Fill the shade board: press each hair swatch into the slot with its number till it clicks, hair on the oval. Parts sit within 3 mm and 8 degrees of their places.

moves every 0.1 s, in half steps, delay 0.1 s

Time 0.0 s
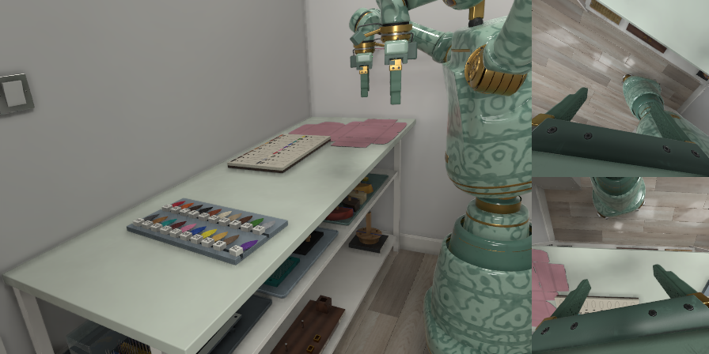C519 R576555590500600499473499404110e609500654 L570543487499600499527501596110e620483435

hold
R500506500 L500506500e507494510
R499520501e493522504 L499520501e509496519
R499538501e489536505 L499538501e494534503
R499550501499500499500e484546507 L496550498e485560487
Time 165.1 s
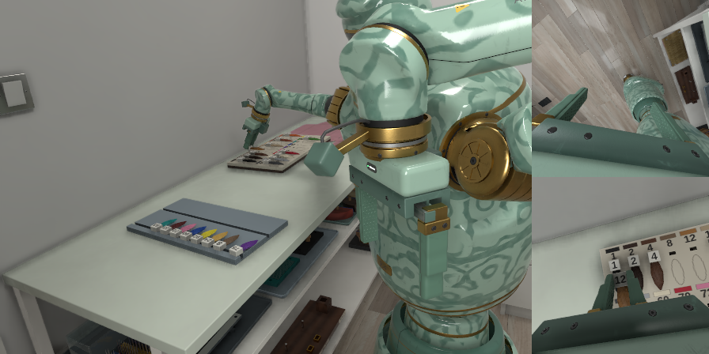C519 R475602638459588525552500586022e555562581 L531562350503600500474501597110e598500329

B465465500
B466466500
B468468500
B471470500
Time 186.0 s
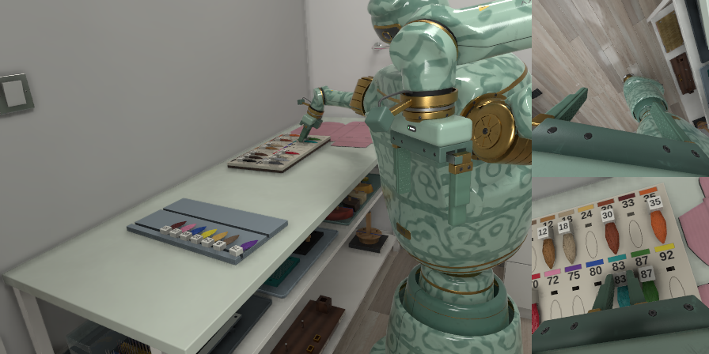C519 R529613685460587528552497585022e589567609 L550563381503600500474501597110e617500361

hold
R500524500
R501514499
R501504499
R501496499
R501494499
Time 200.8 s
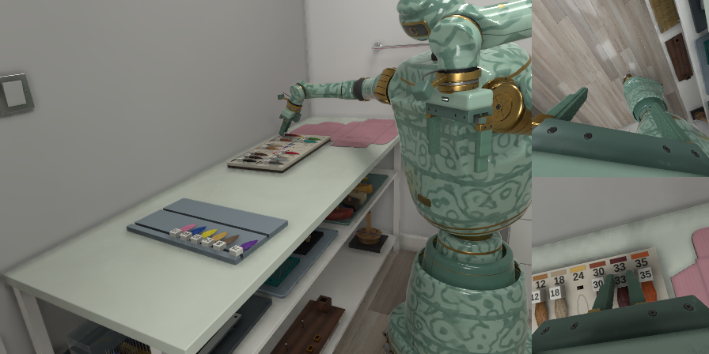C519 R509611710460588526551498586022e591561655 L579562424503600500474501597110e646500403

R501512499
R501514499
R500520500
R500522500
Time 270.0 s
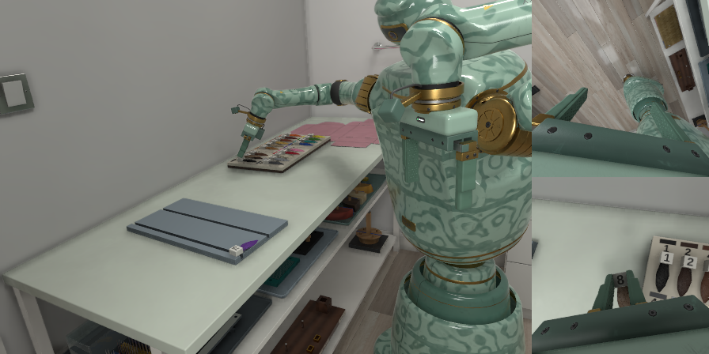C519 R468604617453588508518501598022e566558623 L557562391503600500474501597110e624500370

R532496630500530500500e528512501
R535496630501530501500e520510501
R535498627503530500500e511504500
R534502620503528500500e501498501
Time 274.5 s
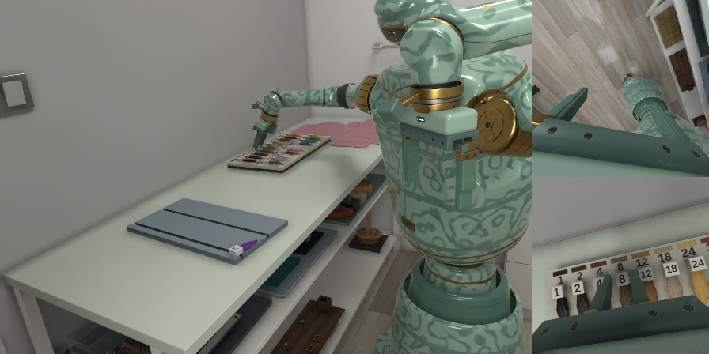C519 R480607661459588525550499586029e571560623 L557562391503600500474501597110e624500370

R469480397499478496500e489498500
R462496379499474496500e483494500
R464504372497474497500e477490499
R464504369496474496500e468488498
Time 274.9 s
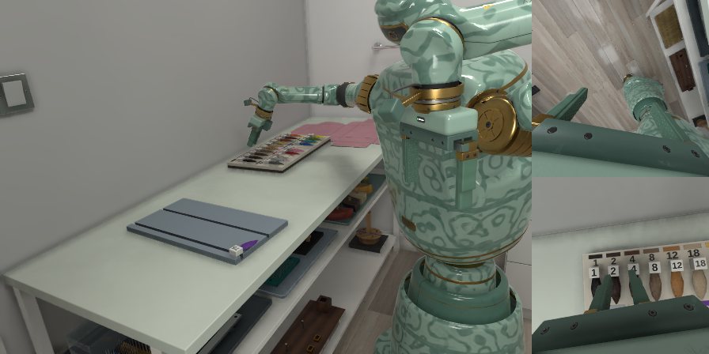C519 R473604639458589518536498593029e568558623 L557562391503600500474501597110e624500370

R468502370496474496500
R469502369499472496500
R474504368499472496500
R476502368497474494500
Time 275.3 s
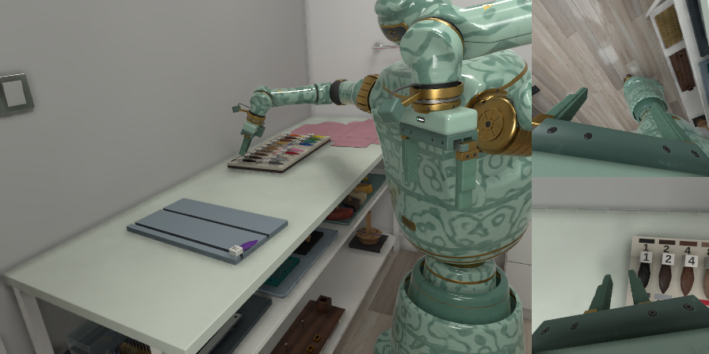C519 R466604612458590509518498598029e558554622 L557562391503600500474501597110e624500370

R481502367497474494500
R484502367499472496500
R488500368499472496500
R491500368499474496500
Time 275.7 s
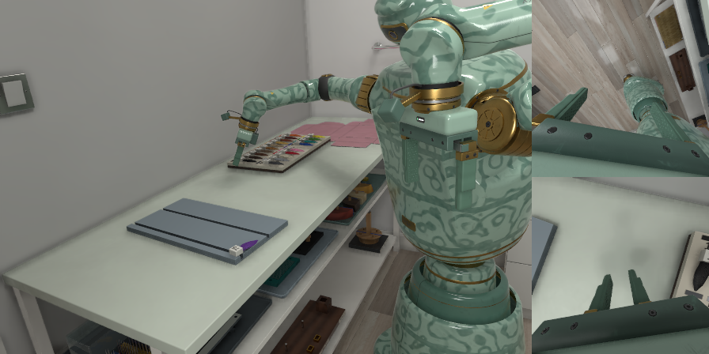C519 R462605584460592500499499600029e545548618 L557562391503600500474501597110e624500370

R493500368500474494500e423466463
R496500368500474494500e423464454
R498498370502474496500e422468447
R503502370500474494500e425476442
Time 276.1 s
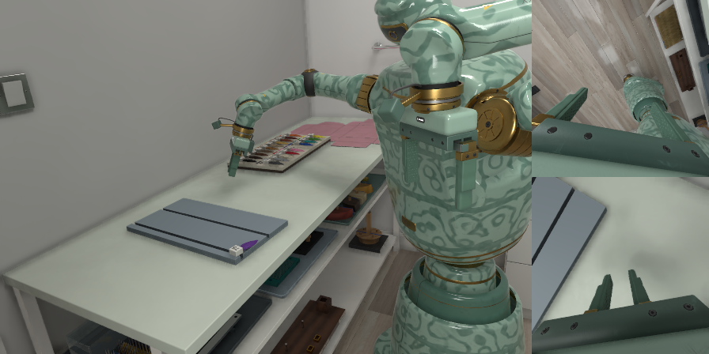C519 R460605555465593493480499598029e528541608 L557562391503600500474501597110e624500370

R505500369500474494500e427474432
R509498367500474497500
R515498367500474497500
R517504370500474494500
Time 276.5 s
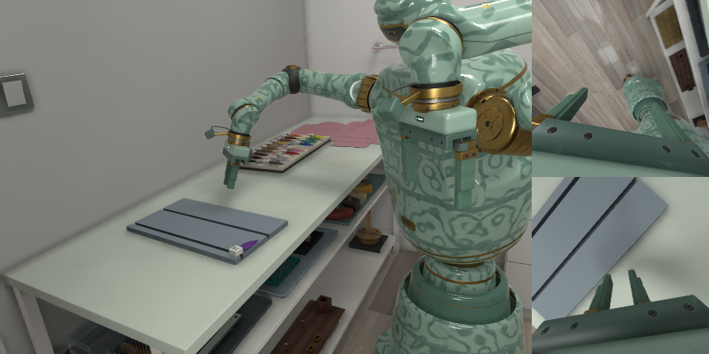C519 R462606527469594488461499592029e513537592 L557562391503600500474501597110e624499370

R516502372502474496500
R519500372502474496500e450490404
R523498370502476496500e456492398
R523498370502476496500e463494392
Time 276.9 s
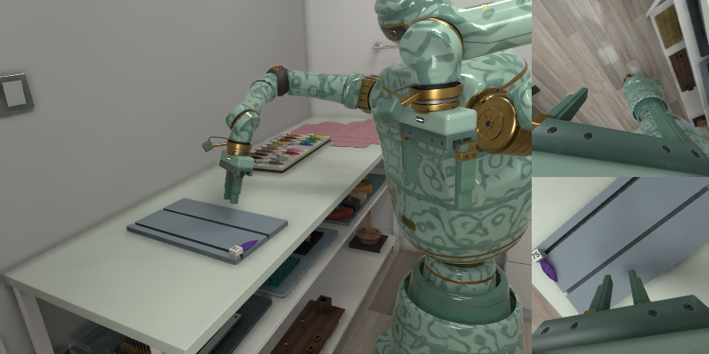C519 R466606500476596484445500583029e502535571 L557562391503600500474501597110e624500370

R524500372503474497500
R526500376501476499500
R524500386500478497500
R519500407500482497500
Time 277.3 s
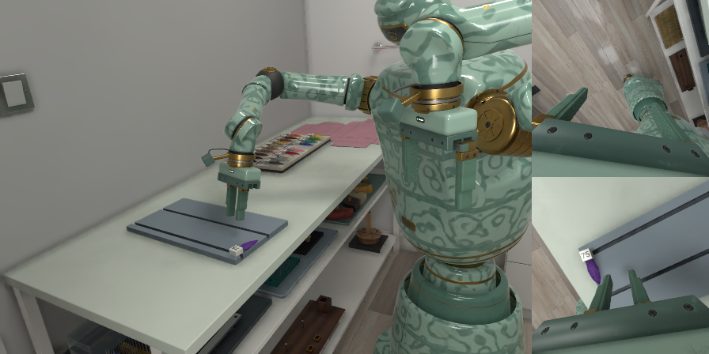C519 R471607473481597483431500573029e498535548 L557562391503600500474501597110e624500370

R512498437500488500500
R507498466500494500500
R503498489
hold
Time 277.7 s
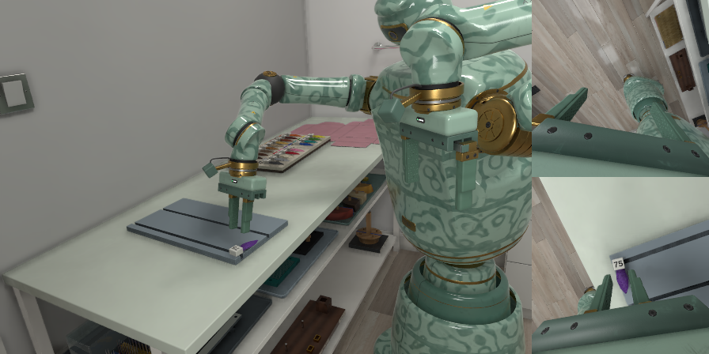C519 R473607461484597482426500567029e498536540 L557562391503600500474501597110e624500370

hold
hold
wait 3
R494506494
R489514488
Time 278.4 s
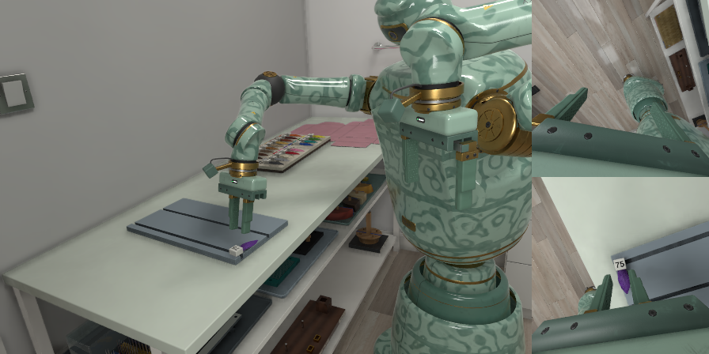C519 R473607461484597482426500567029e498537539 L557562391503600500474501597110e624500370

R483526483499498501500
R483534483
R489536488
R496532496
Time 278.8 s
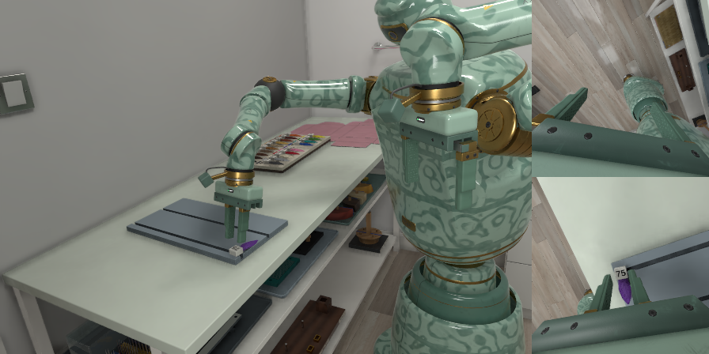C519 R470613458484597481425500566029e497542535 L557562391503600500474501597110e624500370

R500524500
R501518501
R501510501
hold
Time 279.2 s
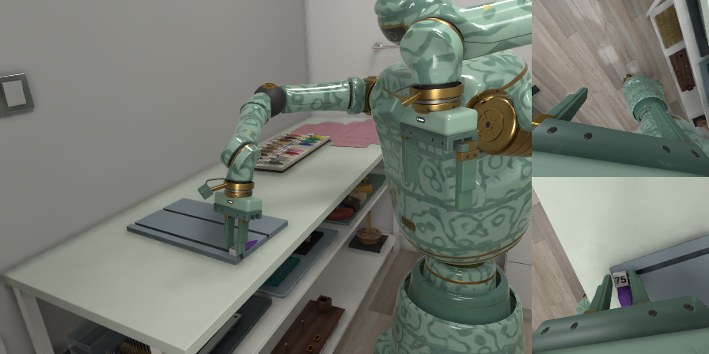C519 R470618457483597481425500566029e497544535 L557562391503600500474501597110e624500370

hold
hold
R500498500500500500471
hold
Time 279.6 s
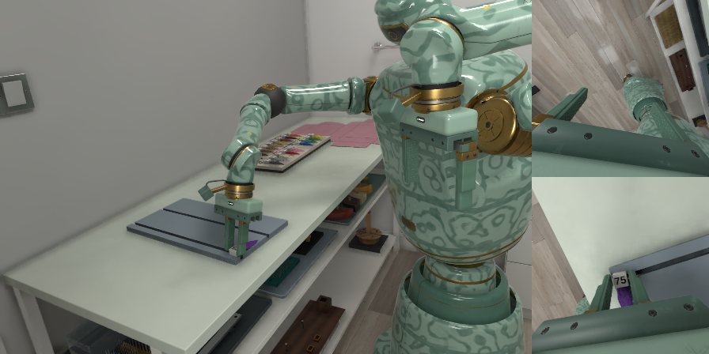C519 R470618457483597481425500566022e497544535 L557562391503600500474501597110e624500370

hold
hold
R500492500
R500478500
R500458508500502500500
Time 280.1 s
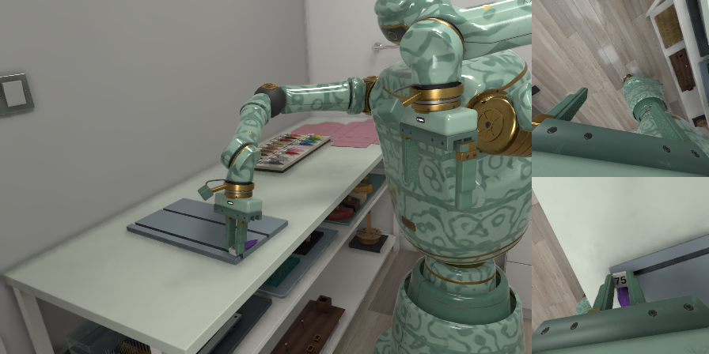C519 R470616457484597481425500566022e497543535 L557562391503600500474501597110e624500370

R499438523500504500500
R496444554500508500500
R488470594500516500500
R483492621500522500500
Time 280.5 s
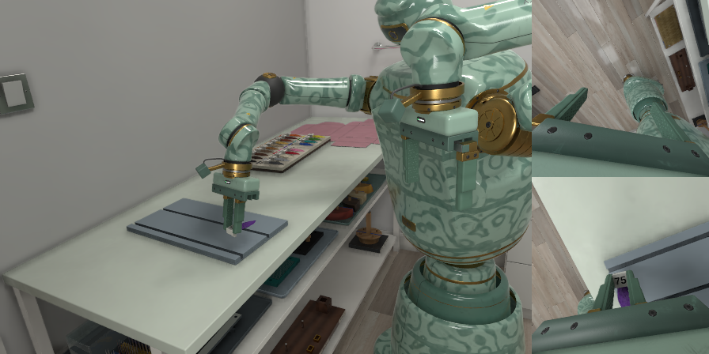C519 R468606468482597482430500571022e497536546 L557562391503600500474501597110e624500370

R483498630500522497500
R484498628501522499500
R487498628501522499500
R488498630501524499500e534494597
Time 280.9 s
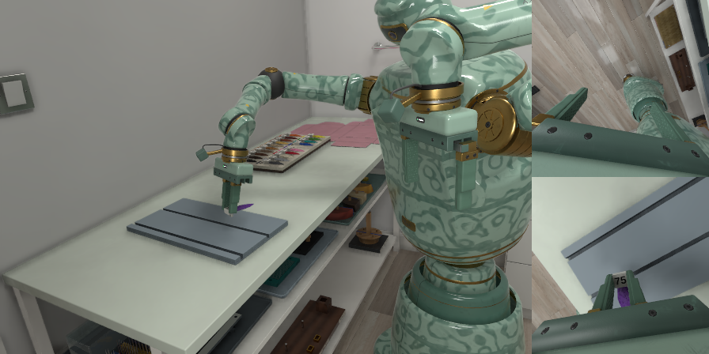C519 R464606495479597485442500582022e501535569 L557562391503600500474501597110e624500370

R492500631501524499500e543496597
R495498631500524500500e550502596
R500498630500524500500e554504589
R502498630501524499500e561512588
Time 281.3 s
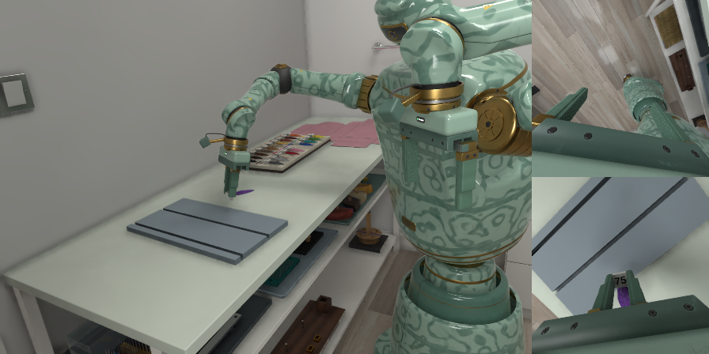C519 R463605523477597488457501590022e512536590 L557562391503600500474501597110e624500370

R505498630501524499500e566512581
R511498630500524500500
R515498629500524500500
R519498628501524499500
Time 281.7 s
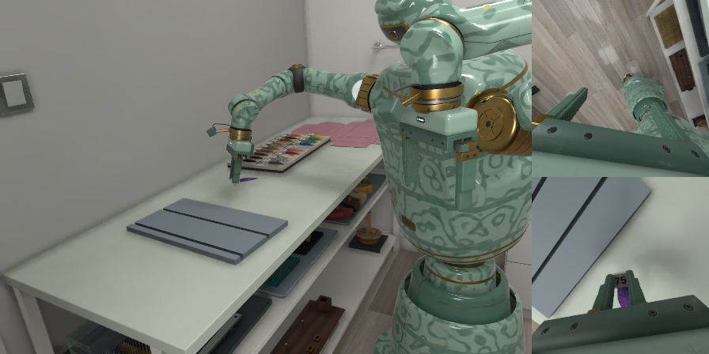C519 R465605550476597492474501596022e527540607 L557562391503600500474501597110e624500370

R522500628501524499500
R526498627501524499500
R531498625503524500500
R535498624503524500500
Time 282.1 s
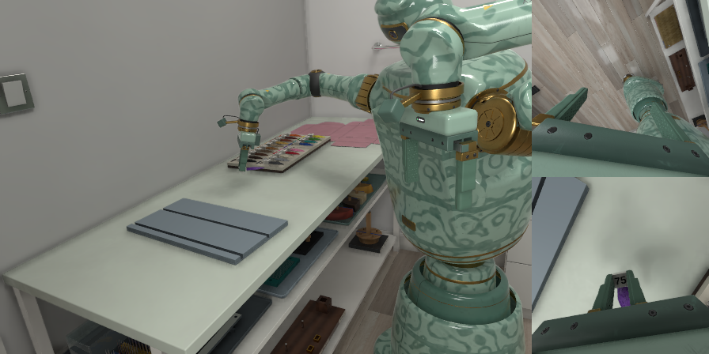C519 R471604577475597497491501600022e545547618 L557562391503600500474501597110e624500370

R539498625500524500500
R544498624500524500500e582546519
R546498621501524499500e575546512
R549498619501524499500e566540506
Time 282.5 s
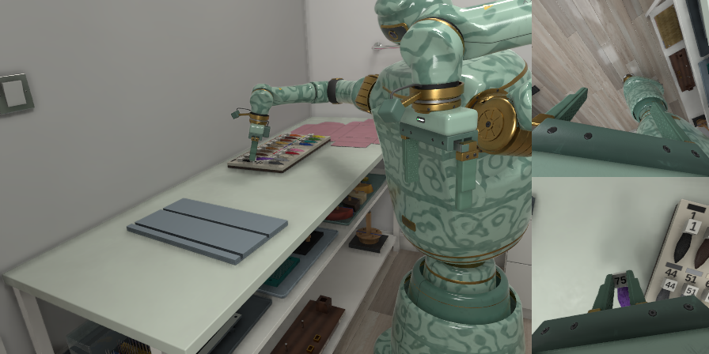C519 R480604603475597501508501600022e563557622 L557562391503600500474501597110e624500370

R552498619501524499500
R558498619501524499500
R562498618501524499500
R565498615501524501500e557516496
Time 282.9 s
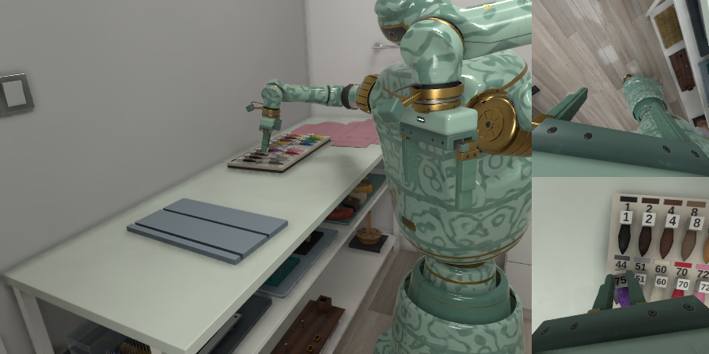C519 R492604627476597506525501597022e576562622 L557562391503600500474501597110e624500370

R568498612501524501500e550516494
R571498609501524499500e544508494
R572498611501524499500e535498497
R568500606501522499500e527498496
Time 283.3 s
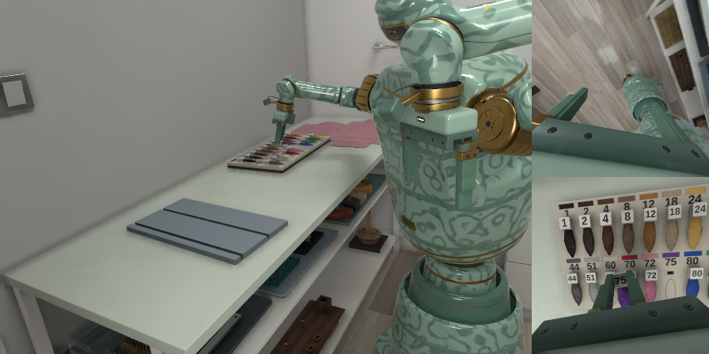C519 R507603650477597510542501591022e586564621 L557562391503600500474501597110e624500370

R563506598501520499500e518502496
R549512575501516499500
R527522543
R511520517
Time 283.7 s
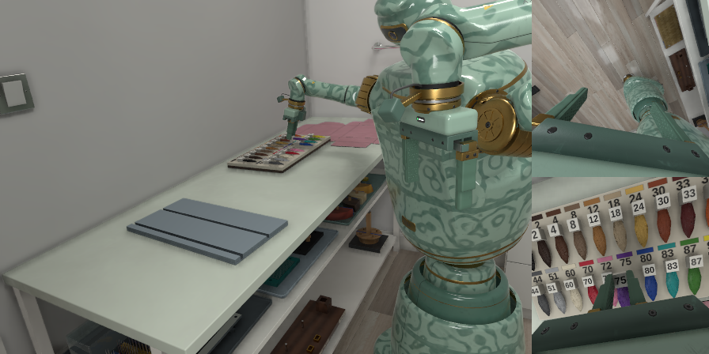C519 R517606666479597512551500586022e589565621 L557562391503600500474501597110e624500370

R503510506501502501500
hold
R500498500500500500500
hold
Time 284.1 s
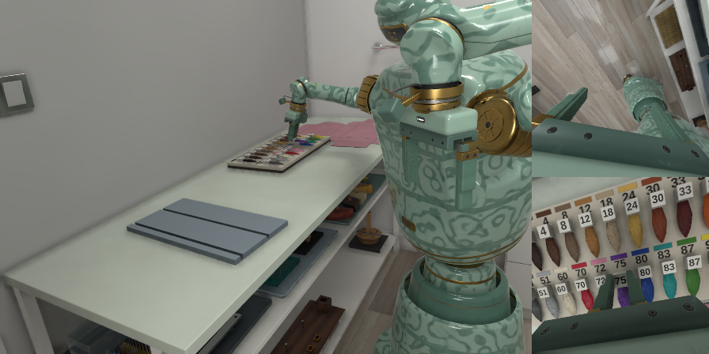C519 R517608666478597513552500586022e589565620 L557562391503600500474501597110e624500370

hold
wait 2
R503508500501500499500
R503516500504500499500
R501518501
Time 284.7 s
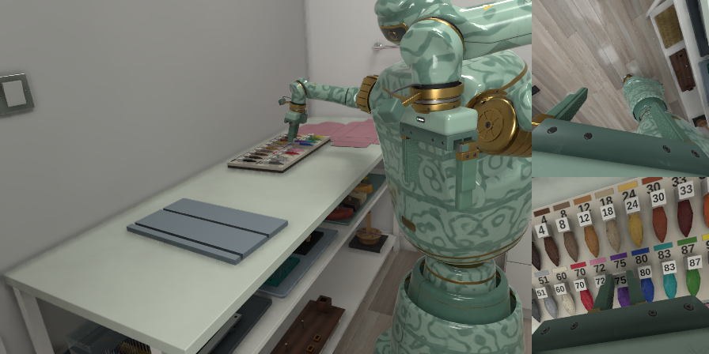C519 R517609666479597514552499586022e589566620 L557562391503600500474501597110e624500370

R501516501
R501514501
R503514500
R501516499
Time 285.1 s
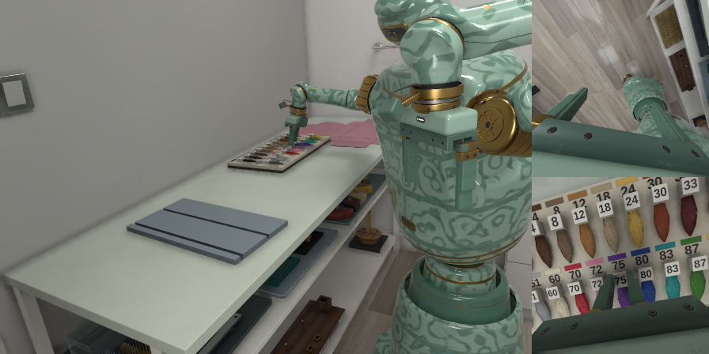C519 R518612666479597515552498586022e590567620 L557562391503600500474501597110e624500370

R500522500
R499526501
R500530500e496520496
R500532500e500522494
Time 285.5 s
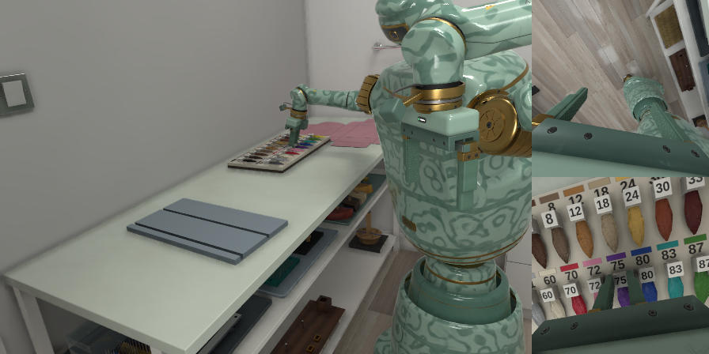C519 R518614666479597515552498586022e589568620 L557562390503600500474501597110e624500370

hold
hold
hold
R500524500
R500514500
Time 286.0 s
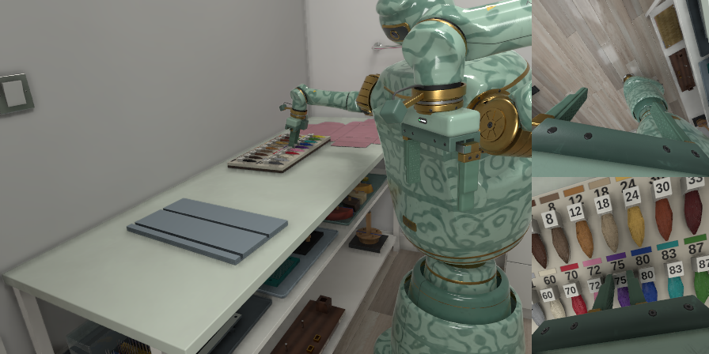C519 R518614666479597515552498586022e589568620 L557563390503600500474501597110e624500370

R500504500
R500496500
R500494500
hold
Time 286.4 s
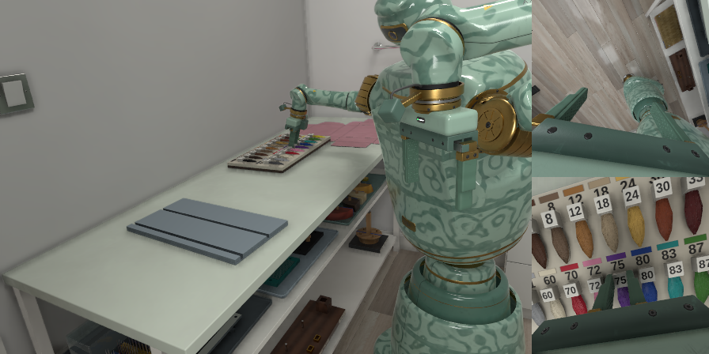C519 R518614666480597515552498586022e590568620 L557562391503600500474501597110e624500370

hold
R499494499500500500510
R499494499500500500507
hold
hold
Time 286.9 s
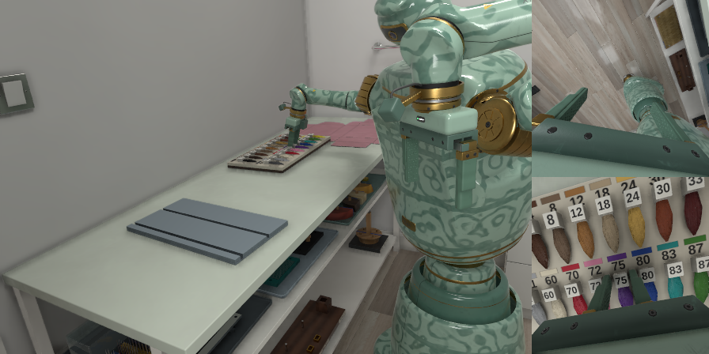C519 R518614666480597515552498586029e589567620 L557562391503600500474501597110e624500370

R503496500
R503486500
R503474500
R500460500
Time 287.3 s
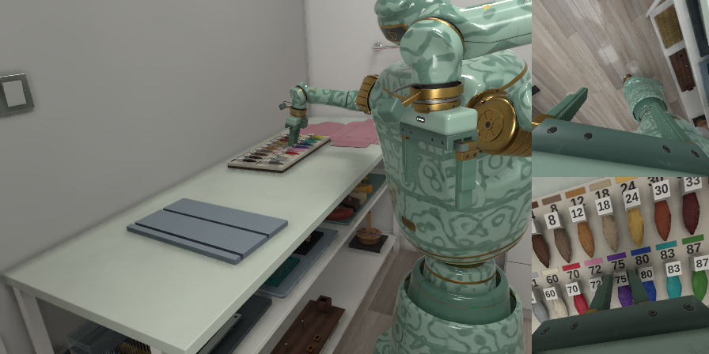C519 R518612666480597515552498586029e590566620 L557562391503600500474501597110e624500370

R500458500
R500466500e497488503
R500480500e500496500
Re499502499
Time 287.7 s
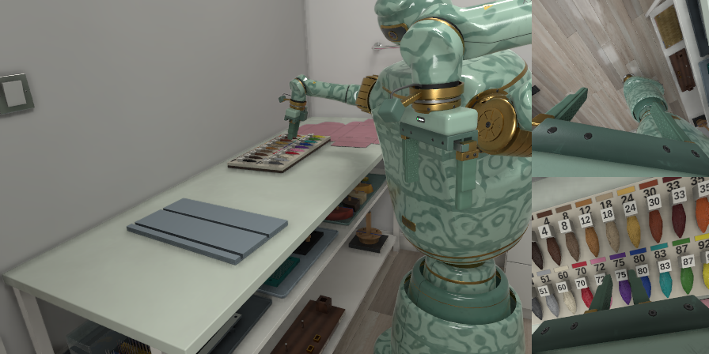C519 R518604666480597515552498586029e589563621 L557562391503600500474501597110e624500370

hold
hold
hold
R510492493500500500540
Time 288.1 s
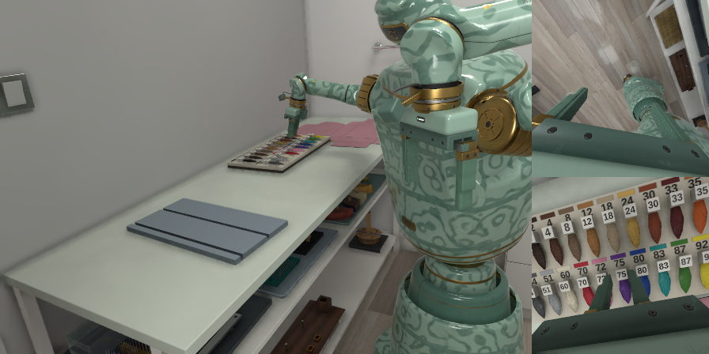C519 R518604666480597515552498586029e589564621 L557562391503600500474501597110e624500370

R523482486500500500540
R542466477500500500540
R557452468500500500512
R567442461
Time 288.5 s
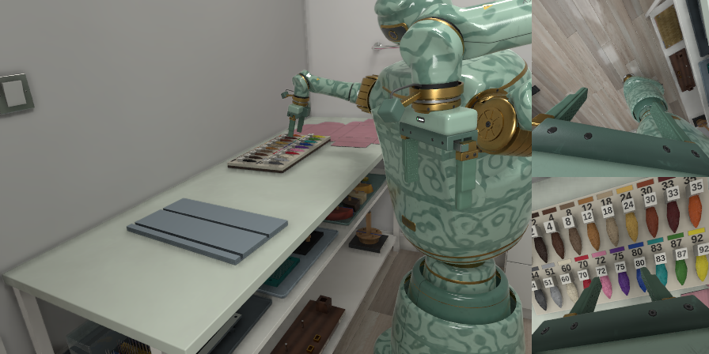C519 R524599663480597515552498586080e598562619 L557562391503600500474501597110e624500370

R572438457e567482478
R570440458e559482477
R565446463
R547460472
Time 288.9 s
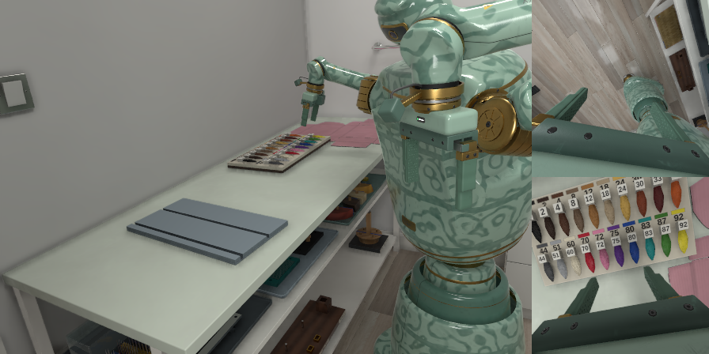C519 R538586654479597516552497585080e611558614 L557562391503600500474501597110e624500370

R530476482
R514490492
R506496497
hold
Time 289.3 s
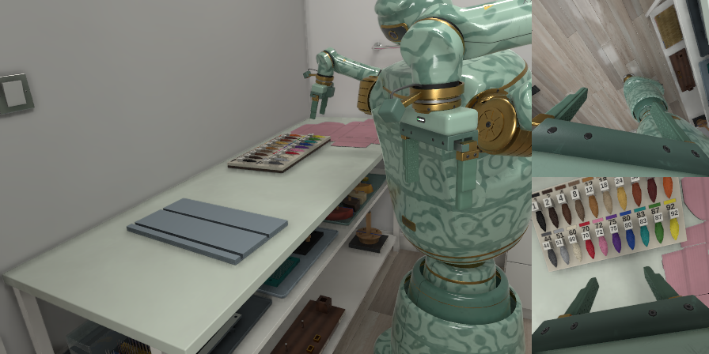C519 R543581651479597515552498585080e614556612 L557562391503600500474501597110e624500370

hold
hold
hold
hold
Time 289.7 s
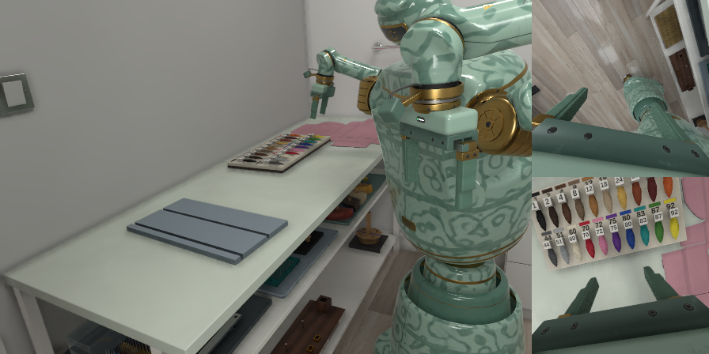C519 R544581651480597515552498585080e614556612 L557562391503600500474501597110e624500370

hold
hold
hold
hold
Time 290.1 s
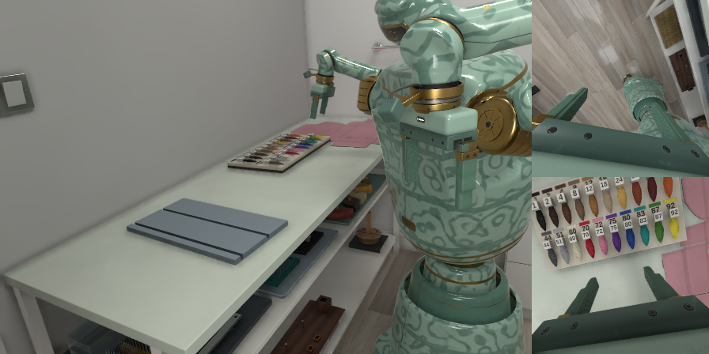C519 R544581651480597515552498585080e614556612 L557562391503600500474501597110e624500370

done
